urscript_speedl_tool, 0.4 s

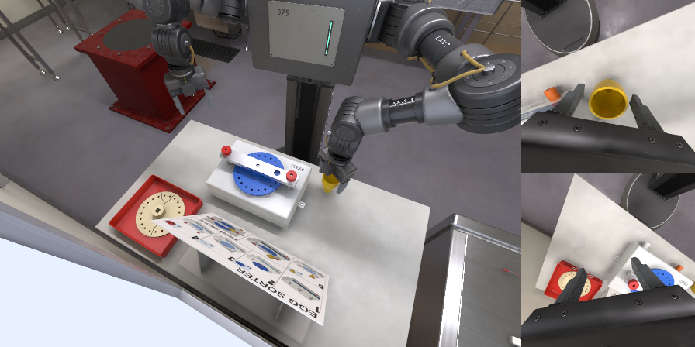R -237 531 603, 0 100 0, 95 0 30, 80. L 192 712 427, 0 100 1, 49 1 -87, 82. Base. Camera 787, -5 84 54, 100 6 0

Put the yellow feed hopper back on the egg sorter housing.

speedl(in_tool([0.000, 0.000, 0.000, 0.00, 0.00, 0.00]), a=5) # right
rq_move(69) # right
speedl(in_tool([0.000, 0.000, 0.000, -0.02, 0.00, 0.00]), a=5) # left
rq_move(142) # left
set_base([0.000, 0.000, 0.000])
